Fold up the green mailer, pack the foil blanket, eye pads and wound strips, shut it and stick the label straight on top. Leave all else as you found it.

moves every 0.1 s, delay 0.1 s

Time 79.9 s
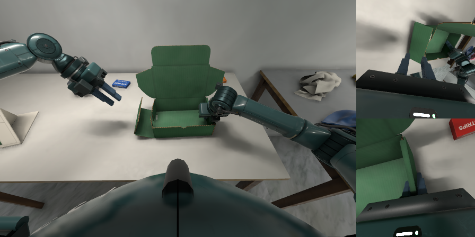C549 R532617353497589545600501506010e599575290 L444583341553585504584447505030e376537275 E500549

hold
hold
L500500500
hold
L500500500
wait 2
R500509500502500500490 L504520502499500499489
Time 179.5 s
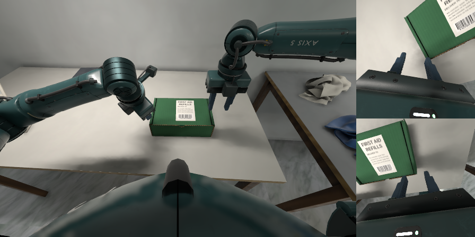C549 R534583332500600500600500501044e600519297 L467589333496592539573530438051e398557295 E500549

L493486487484470492500e499473504
L502482483485469494505e503469507
L508478481485468494500e505467507
L510478481486470494500e504472505
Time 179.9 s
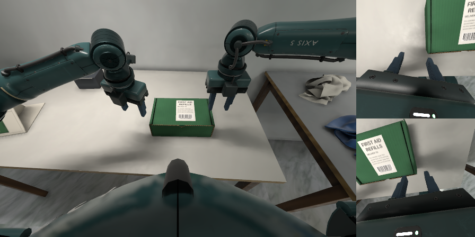C549 R534583332500600500600500501044e600519297 L463583328497599514596507473060e396546296 E500549

L507486487491481497500e503485504
Le503496501
hold
hold
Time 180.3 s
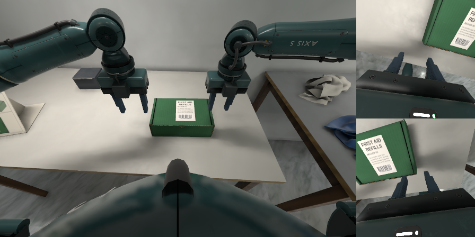C549 R534584332500600500600500501044e600519297 L465577323499600500600501501060e397538297 E500549

hold
hold
B501501503
B503505511
L500500500 B506511523
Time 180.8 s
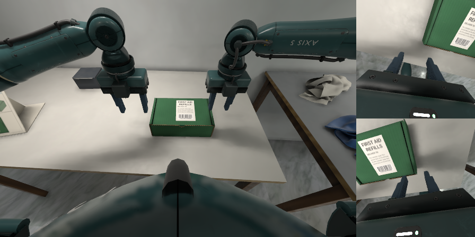C549 R534583332500600500600500501044e600519297 L465577323499600500600501501060e397538297 E500549

B509516535
B512521546
B514525556
B515529563
